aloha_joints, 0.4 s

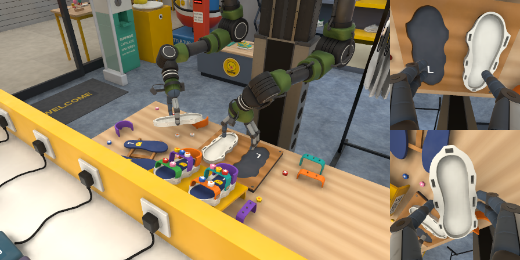R joints 17 -19 108 51 -71 103, 404 -206 94, 15 17 -97, -62 -75 -23, 77, tips 0 -47 146, 12 47 146, -12 47 146. L joints -18 -13 103 39 -78 104, 369 58 75, 2 -1 -100, 0 -100 1, 103, tips 0 61 146, 12 -59 147, -12 -59 147. Torso joints 815. Base. Camera 1102 438 691, -64 -51 -57, -60 80 -3
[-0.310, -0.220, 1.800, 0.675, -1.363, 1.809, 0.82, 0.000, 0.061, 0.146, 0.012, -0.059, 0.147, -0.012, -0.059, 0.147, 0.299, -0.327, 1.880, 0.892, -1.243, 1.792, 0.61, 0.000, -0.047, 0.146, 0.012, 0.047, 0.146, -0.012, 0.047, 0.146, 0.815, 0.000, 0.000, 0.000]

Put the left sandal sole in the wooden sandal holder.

[0.150, -0.275, 1.886, 0.699, -1.678, 1.498, 0.82, 0.000, 0.061, 0.146, 0.012, -0.060, 0.147, -0.012, -0.060, 0.147, -0.010, -0.244, 1.850, 0.979, -1.496, 1.335, 0.49, 0.000, -0.038, 0.146, 0.012, 0.040, 0.146, -0.012, 0.040, 0.146, 0.815, 0.000, 0.000, 0.000]
